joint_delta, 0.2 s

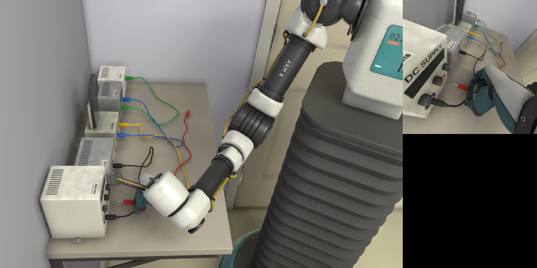R joints 20 13 68 -22 -111 151, 386 -459 30, 15 -30 -94, -91 -42 -1, 0, tips 17 38 106, 19 54 108, 7 44 65, -10 41 58, -21 40 52. Torso joints 457. Base. Camera 869 -117 786, -71 -27 -65, -43 90 9

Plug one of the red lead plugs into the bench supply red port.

R530517463527499479500t500503499i500498499m500500500r500499500l500500500 B500500500
